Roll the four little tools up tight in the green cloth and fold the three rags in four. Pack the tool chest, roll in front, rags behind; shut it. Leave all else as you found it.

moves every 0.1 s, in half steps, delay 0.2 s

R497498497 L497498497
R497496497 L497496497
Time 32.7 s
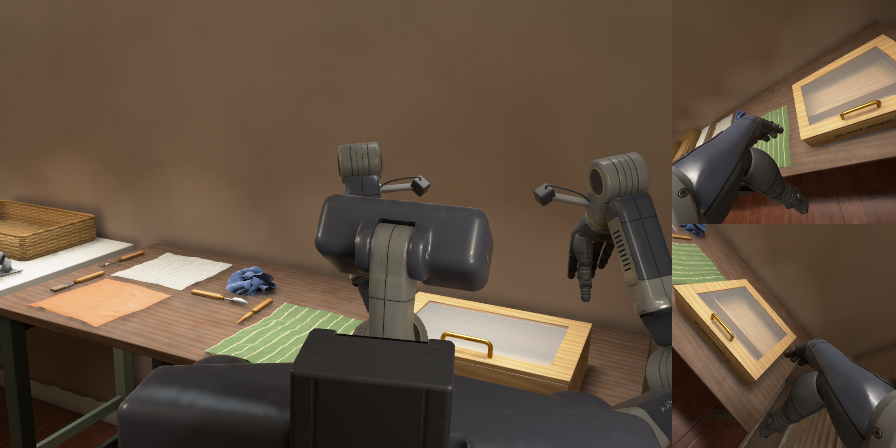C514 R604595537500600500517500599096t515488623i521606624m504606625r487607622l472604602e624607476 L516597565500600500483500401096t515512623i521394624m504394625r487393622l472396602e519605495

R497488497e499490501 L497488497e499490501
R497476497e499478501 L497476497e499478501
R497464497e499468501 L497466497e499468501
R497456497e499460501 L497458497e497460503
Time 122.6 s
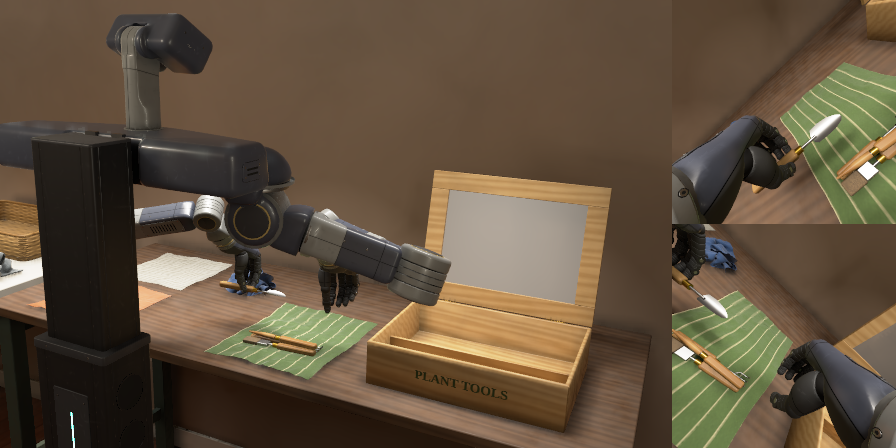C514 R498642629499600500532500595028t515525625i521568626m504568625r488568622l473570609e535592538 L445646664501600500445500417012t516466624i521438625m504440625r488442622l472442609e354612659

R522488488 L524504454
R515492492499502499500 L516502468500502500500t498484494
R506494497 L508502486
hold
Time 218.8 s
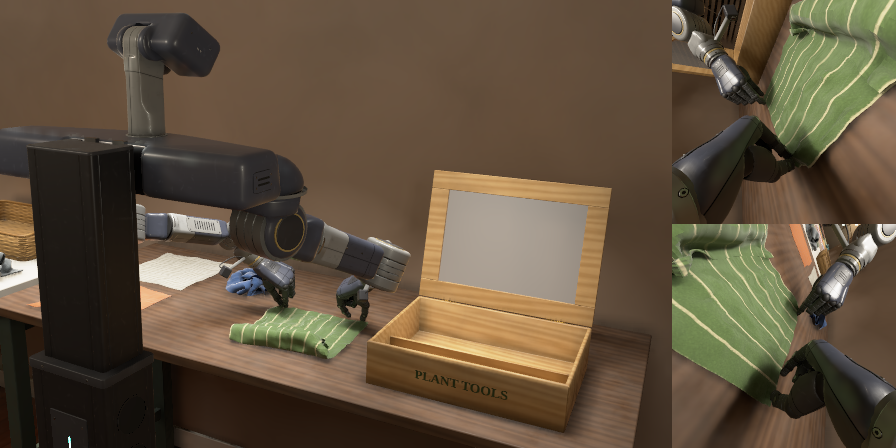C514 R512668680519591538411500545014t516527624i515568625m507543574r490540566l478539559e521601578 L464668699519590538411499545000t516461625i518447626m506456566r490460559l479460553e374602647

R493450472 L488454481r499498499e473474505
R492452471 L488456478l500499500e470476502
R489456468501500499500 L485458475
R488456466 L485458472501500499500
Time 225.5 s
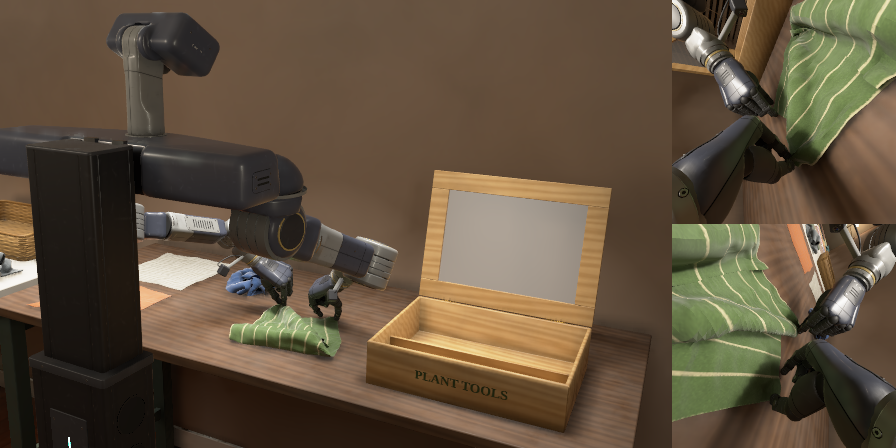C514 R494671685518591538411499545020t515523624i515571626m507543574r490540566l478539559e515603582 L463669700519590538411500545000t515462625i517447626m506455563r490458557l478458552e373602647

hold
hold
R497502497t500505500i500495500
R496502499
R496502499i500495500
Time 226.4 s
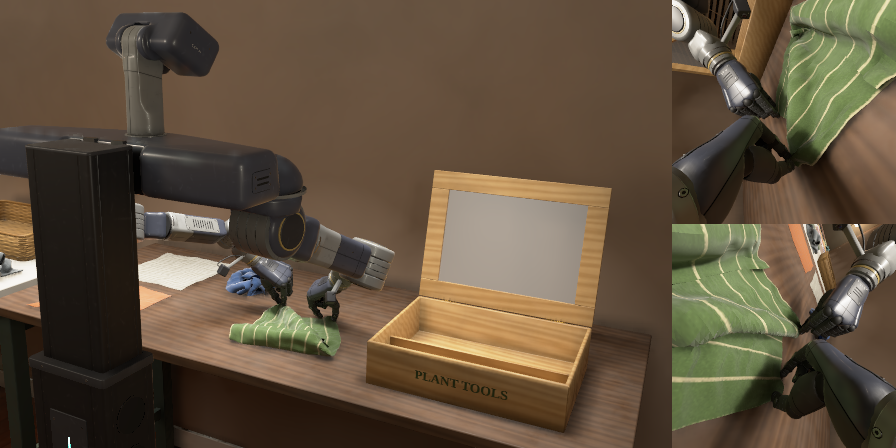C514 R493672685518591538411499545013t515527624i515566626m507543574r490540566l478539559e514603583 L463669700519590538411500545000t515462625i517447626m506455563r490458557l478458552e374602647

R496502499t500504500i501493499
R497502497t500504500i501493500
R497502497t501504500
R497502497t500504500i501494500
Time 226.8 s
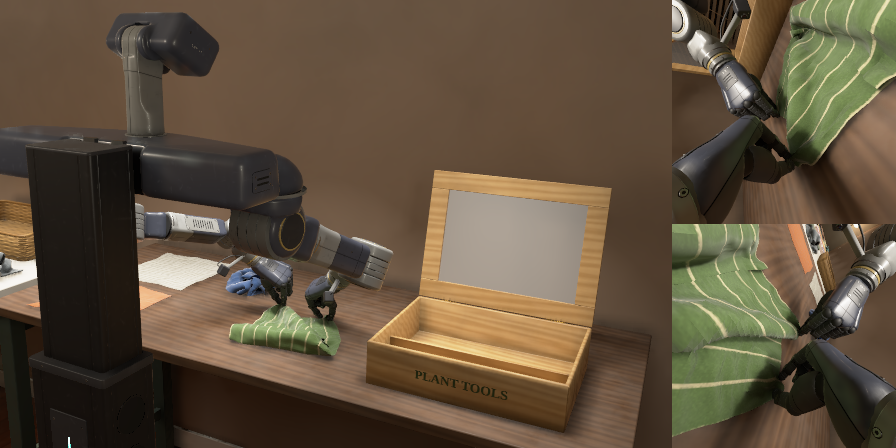C514 R492672686518591538410499545005t515532624i516560626m507543574r490540566l478539559e513603584 L462669700519590538411500545000t515462625i517447626m506455563r490458557l478458552e374602647

R497502497t500504500i501492499
Rt500504500i501492498
Rt500504500i501493498
Rt500502500i500498500
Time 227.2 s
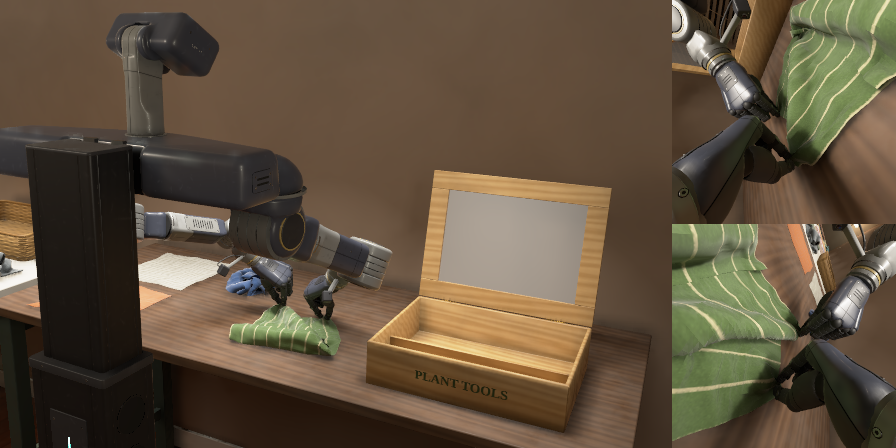C514 R491672687518591538411499545000t515536624i516554626m507543574r490540566l478539559e513603584 L463669700519590538411500545000t515462625i517447626m506455563r490458557l478458552e374602647

Rt501508497i501492497r500500499
Rt502514495i503485494m500500497r500500497l501500498
Rt503518493i504480491
Ri503480492m500500497r500500497l501501497
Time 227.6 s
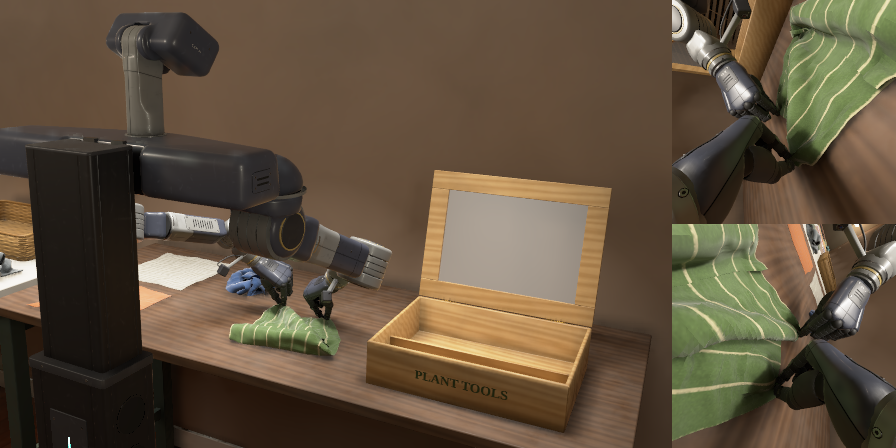C514 R491672686518591538410499545000t514537625i516552626m507543574r490540566l478539559e513603584 L463669700519590538411500545000t515462625i517447626m506455563r490458557l478458552e374602647

Rm500500497r500500497
Rm500500497r500500497l501500498
Rt502520493m500500497r500500497l500500498
R504498493i503481491m500500497r500500497l500500498e503492506 L498494496
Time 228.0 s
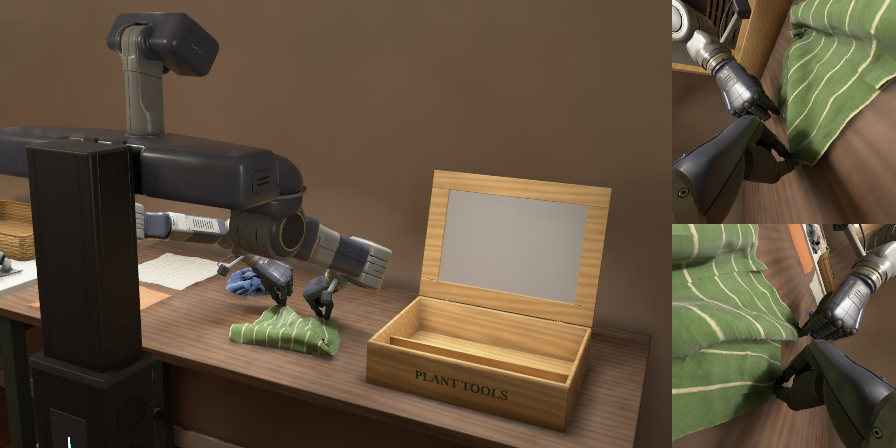C514 R491672686518591538410499545000t515537625i517550625m507543570r490540562l479540556e513603584 L463669700519590538411500545000t515462625i517447626m506455563r490458557l478458552e374602647

R511492488m500500497l500500498e511490497 L500488492
R519484482m500500497r500501498l500501498 L500480489
R522476477t502516495i503483493m500500497l500501498 L501474484
R527470471t501511497i502487496m500501498r499501498 L499468480
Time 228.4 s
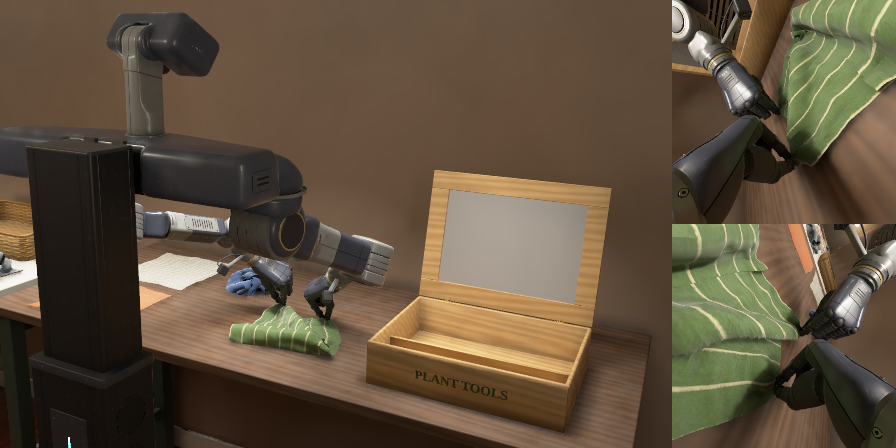C514 R491672686518591538410500545000t515537624i517551626m507544567r490540559l479540554e514602584 L462668700519590538411500545000t515462625i517447626m506455563r490458557l478458552e373601647

R532466469t502509497i502489496r499501499l500501499 L498466476e482478508
R533466468 L495466476
R530466468r500502500 L494466475
R526466467t501512497 L494468475501500499500
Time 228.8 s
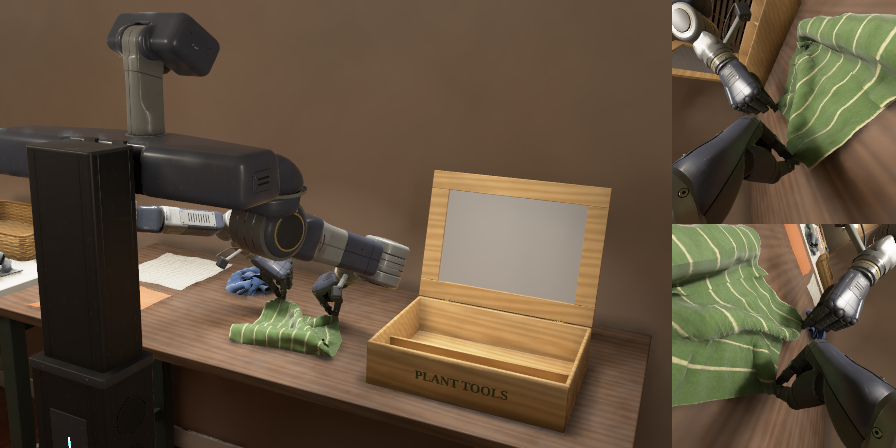C514 R498666680518591538411499545000t514537625i517551625m507544563r490541557l478541552e522600577 L462661696519590539411499545000t515462625i517447626m506455563r490458557l478458552e368598648

R519464465e530478471 L492470473
R512462464501500499500 L491468472503500500500
R506462462 L491468472503500500500
R502460460501500499500i502490496 L491470472501500499500
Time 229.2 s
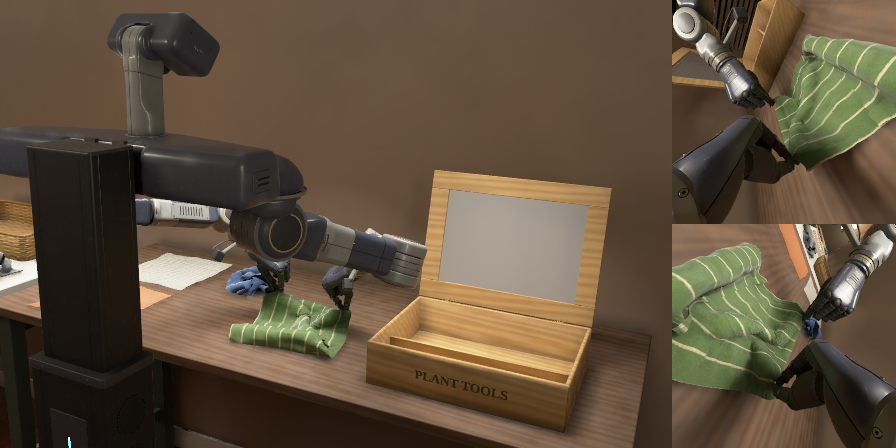C514 R503660674518591538411499545000t514536625i517550625m507544563r490543557l478542551e530596570 L461656692519590539411500545000t515462625i517447626m506455563r490458557l478458552e362594649

R500460462501500499500 L489470473501500499500e480478501
R499460460503500500500 L489470473501500499500
R497460459503500500500 L491468472501500499500
R499462463503500497500e519474471 L492470473503500500500
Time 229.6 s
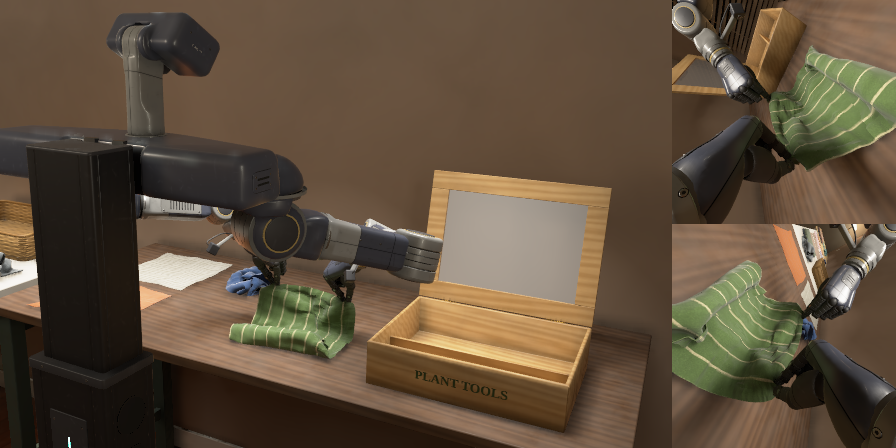C514 R504652666520590539411500545000t514536625i518549625m507544563r490543557l478542551e536591562 L459649686520589541410500545000t515462625i517447626m506455563r490458557l478458552e356590649

R499466466e516474474 L492474476503500500500
R499474472e511484480 L492480482
R499482480500500500500e507490484 L495486487
R500488489 L497490492
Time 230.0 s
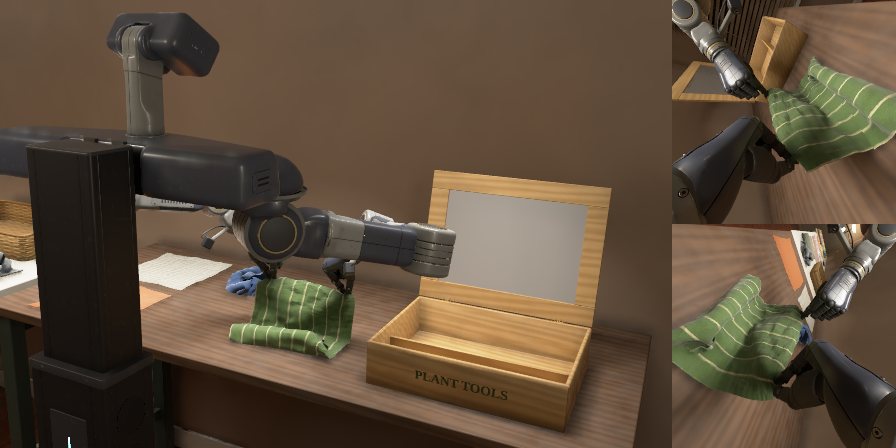C514 R504643658521589541411500545000t514536625i518549625m507544563r490543557l478542551e540586554 L457642680521588542411499545000t515462625i517447626m506455563r490458557l478458552e352585648

R500494494
hold
R500498497
Rt502515496i501489496r500500499 Lt501487496i502512496
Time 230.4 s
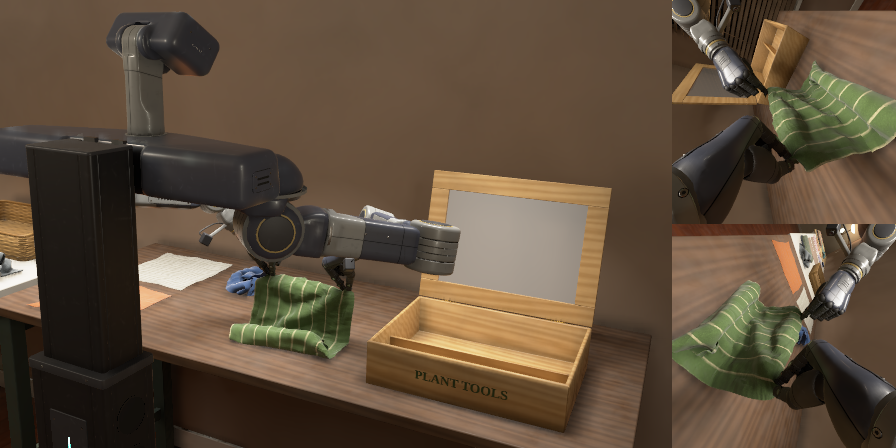C514 R504640655521589542411500545000t514535625i518549625m507544563r490543557l478542551e541584551 L457640678521588542411499545000t515461625i517447626m506455563r490458557l478458552e351584648

Rt501517495i501487495 Lt501486495i502514495l500500499
Rt502518494i502485494 Lt501488496i502512496r500499499
Rt502515495i502487494 Li502511496
Rt502512496i502489496
R498498496 L496498496
R495494487503500500500 L493494488501500499500t500487496l501500501
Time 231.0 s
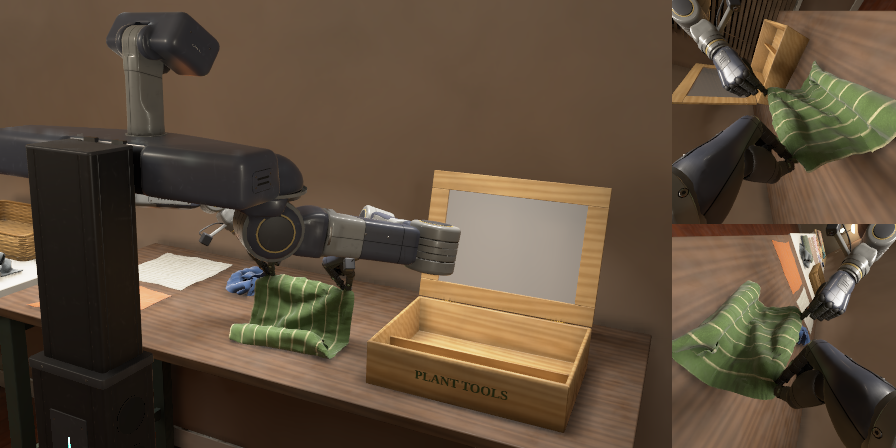C514 R504640655521589541411500545000t514537625i517550625m507544563r490543556l478542551e541584551 L457640678521588542411500545000t515462625i517448626m506455563r490457556l478458551e351584648

R491488478504500498500 L488490478504500498500r500500501
R485484467 L483484468504500498500
R482480458503500497500e509480473 L482480461504500498500t500486496i501511496e476478494
R482478455506500497500t502514496i502487495e510474469 L479478455504500498500i501510496
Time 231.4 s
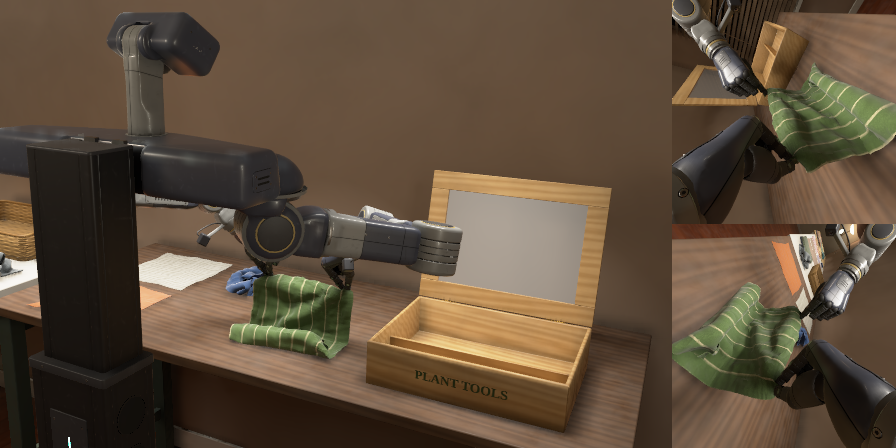C514 R503639654521588543411499545000t514536625i517550625m507544563r490543556l478542551e542584549 L456639677521588543411500545000t515462625i517449626m506455563r490457556l478458551e348583648

R480478454506500497500t502515495i502486494 L477478454504500498500t501485496i502512496r500500499
R479478453504500498500t503517494i503484493 L477478454504500498500t501483495i502514495l500500499
R479478453504500498500t503519494i504482493 L477480454504500498500t501482494i502516494
R479482453504500498500t503520493i504480491 L476482453506500497500t502481493i504518493e471480484
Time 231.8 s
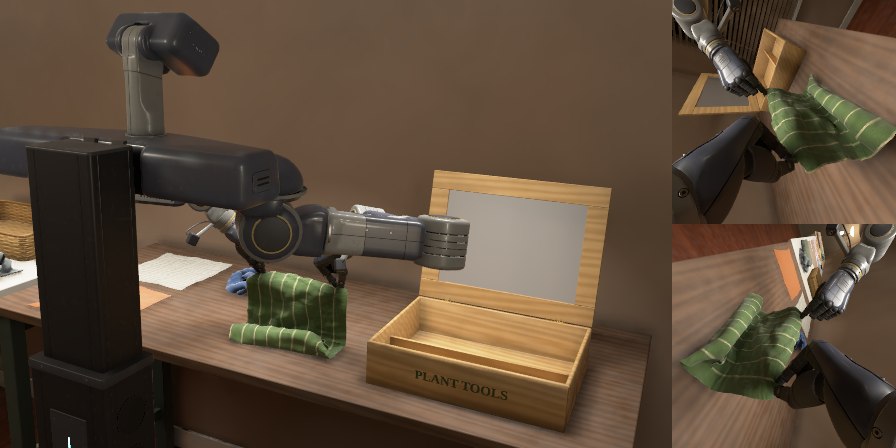C514 R499634644523586546411500545000t514537625i517551625m507544563r490543556l478542551e544579542 L451634667522586546411499545000t515462625i517448626m506455563r490457557l478458552e342578645

R477488451504500498500t503518494i504482492 L476488453506500497500t502480493
R477496451506500497500t503520493i504480492e503486465 L476496453504500498500t502481493
R477502451506500497500t503521492i504479490 L476504453504500498500t502479492i504520491
R477508451506500497500m500501499 L477510451506500497500t502478492i504521491
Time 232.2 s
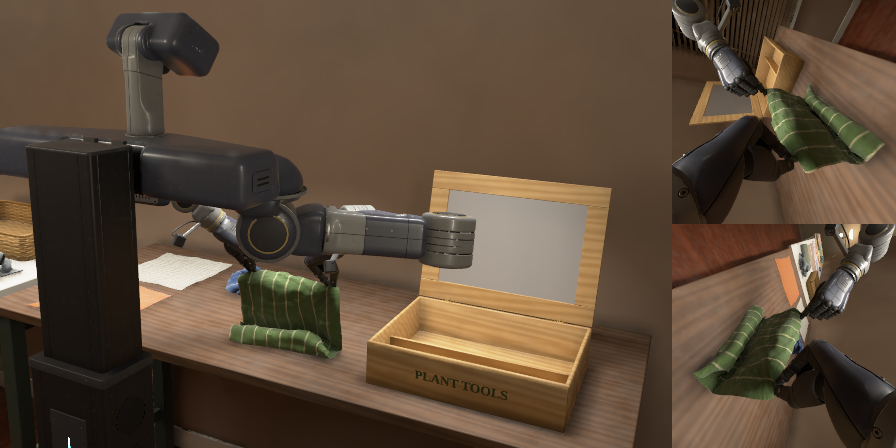C514 R494631634524584549411499545000t514538625i517551626m507544563r490543556l478542551e545576533 L446631658524583549411500545000t515461625i516447626m506455563r490457556l478458551e335574642

R477514451506500497500 L477514451506500497500
R477516451504500496500 L476516453507500498500t502480492
R477518451506500497500 L476518453507500498500t502482493i504520492m500499499
R479524455506500497500 L477522454506500497500t501487496i502515495
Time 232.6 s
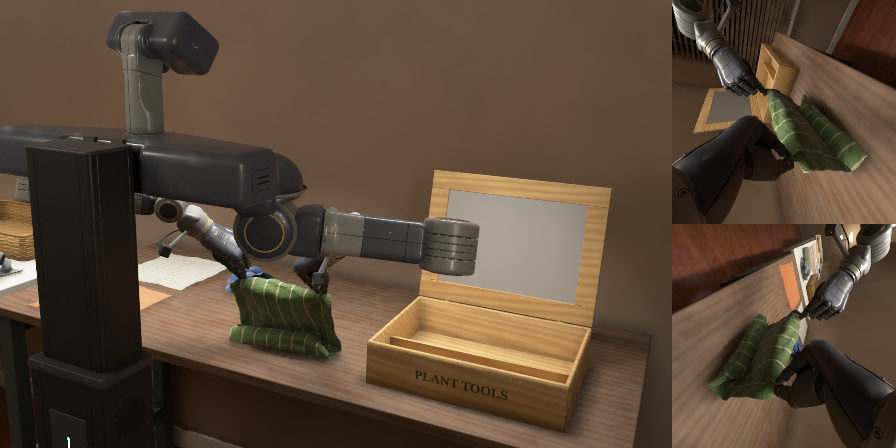C514 R489632624526581552411499545000t514538625i517551626m507545562r490543556l478542551e545577525 L441633648526581552411500545000t515459625i516446626m506455563r490457556l478458551e329578637

R480528457506500497500 L479528458506500497500t501489497i502513496
R482532461506500497500 L480534462506500497500
R482536464506500497500 L482536464507500498500t501487495i502514495m500501501
R483540465506500497500 L482540467507500498500t502485495i503516495
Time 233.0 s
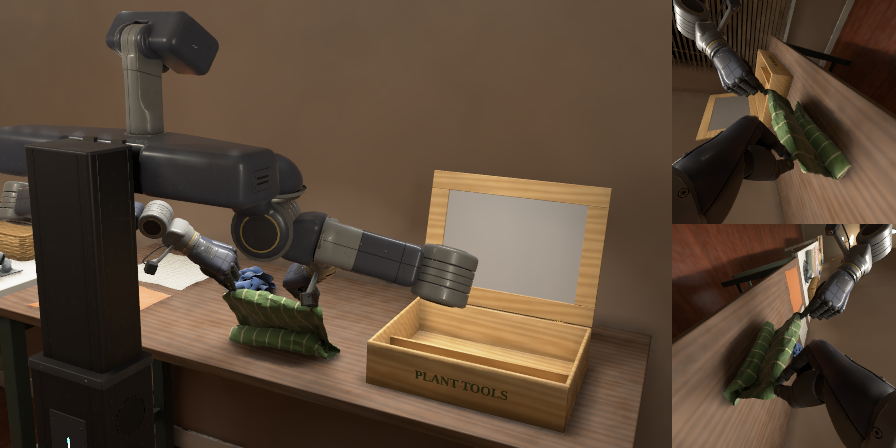C514 R484637614528578556411500545000t514538625i517551626m507545562r490543556l478542551e541587515 L437637638528578556411500545000t515460626i516446626m506454562r490457556l478458551e323589628

R485542467506500497500 L483542468506500497500t502483494i503517494
R486544468506500497500 L485544469506500497500t502481493i504518493
R488546472506500497500 L485546472507500498500t502480492i503521491
R489548476504500496500 L488548478506500500500t502479492i504522491m500499499
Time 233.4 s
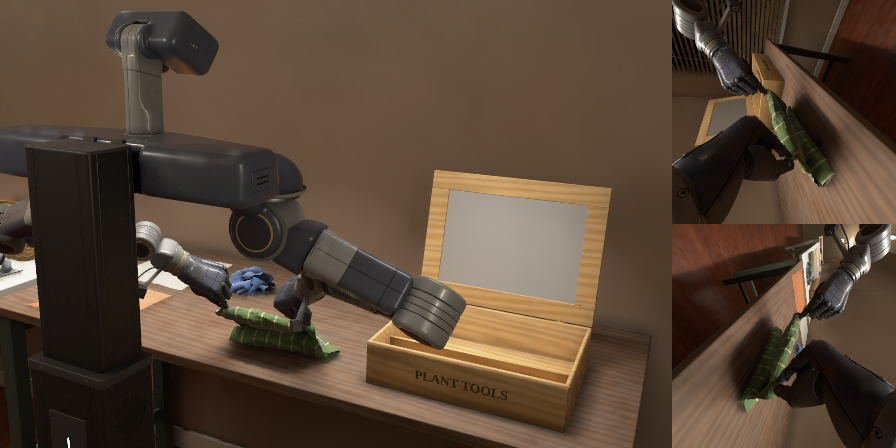C514 R481644608529575559411499545000t514538625i517551626m507545562r490543556l478542551e534598504 L433645632529575560410500545000t515460625i517447626m506455563r490457556l478458551e318600616

R491548480504500496500 L490548482504500498500
R492544485504500498500 L491546486504500498500
R495538487504500498500 L493538488504500498500
R497528489 L494528492
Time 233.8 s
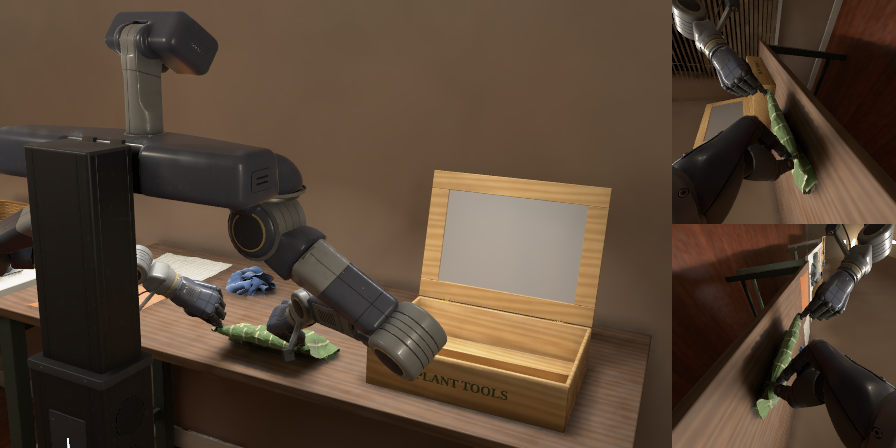C514 R478656603532571562411500545000t514538625i517551626m507545562r490543556l478542551e526606495 L431656627531571563410499544000t515460625i517447626m506455563r490457556l478458551e316608604

R497518492501498499500 L496518493501500499500
R498508496 L497510497
R501502499500500500500 Li503521491
Rt502517494i503482492 Lt501485494i502515494
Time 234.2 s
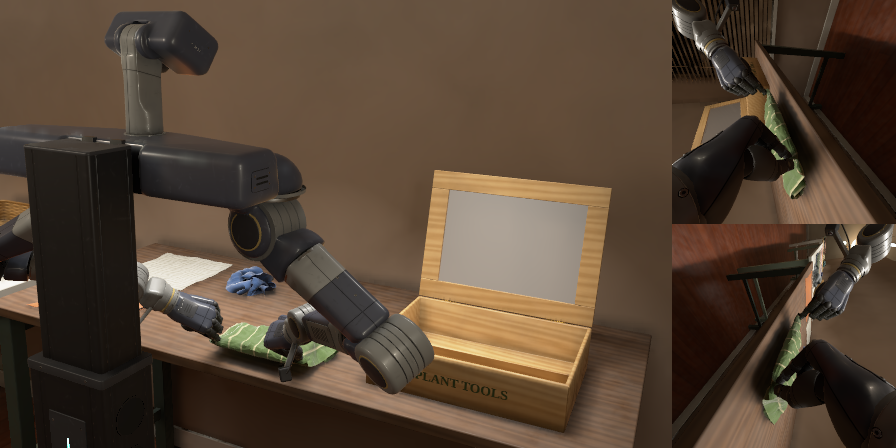C514 R477662601532570564411500545000t514538625i517551626m507545562r490543556l478542551e521608492 L430662625532569565410499545000t515460625i517447626m506454562r490457556l478458551e315610597

Rt502512496i502487495l500500499 Lt500488496i501512496
Rt502511497i502488496m500500501 Lm500501501
Rl501500500
R499504499l500500501 L499502499499500501500t501488496
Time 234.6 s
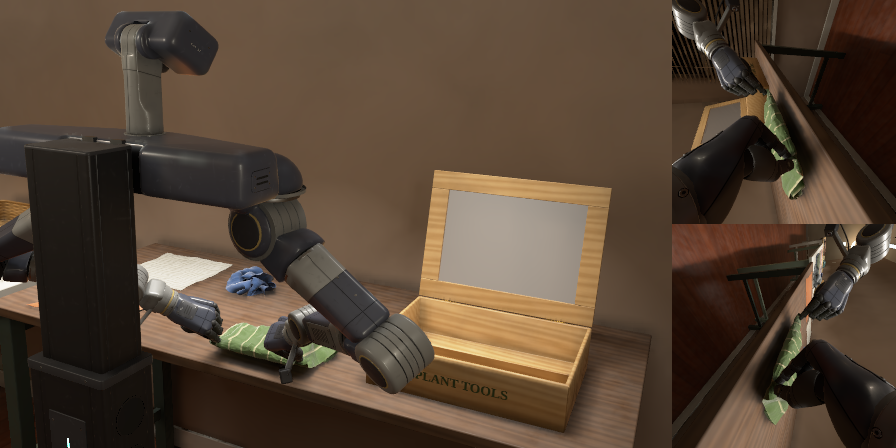C514 R477663601532570564411500545000t514538625i517551626m507545562r490543556l478542551e521608492 L430663625532569565410500545000t515460625i516446626m506454562r490457556l478458551e315611597

R499510499496500502500 L499508499496500502500l500500501
R501516499492500503500m500499500 L497516500493500504500
R501522499490500505500 L499524501490500505500
R500524500489500506500l501500500 L500526500490500505500
